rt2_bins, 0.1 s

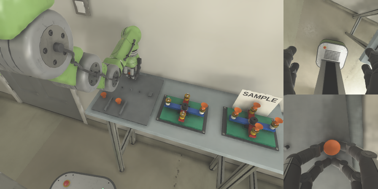R 600 -266 29, 0 0 -100, 94 -35 0, 16, tips 18 -14 146, 18 18 147, -18 7 147, -18 -6 147. L 416 94 168, 0 0 -100, 17 -98 0, 126, tips 18 74 147, 18 -74 147, -18 -74 147, -18 74 147. Base. Camera -157 -431 721, 67 10 -74, 15 -99 0

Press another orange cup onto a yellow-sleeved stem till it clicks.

0 128 128 129 128 128 128 255 128 131 126 128 124 126 128 123 126 128 132 126 128 128 128 128 128 128 0 128 128 128 128 128 128 128 128 128 128 128 128 128 128 128
